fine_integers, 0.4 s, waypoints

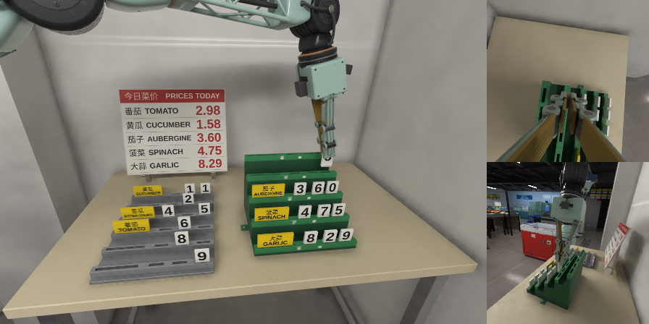R 1099 383 210, 26 0 -97, 0 -100 0, 5. Base. Camera 783 -219 456, 11 90 -41, 99 -12 1
109900,38315,20976,31117,17,4134,463,0,0,0

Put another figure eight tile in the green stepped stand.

110119,38375,20132,31104,-2,4411,0,8,3,0
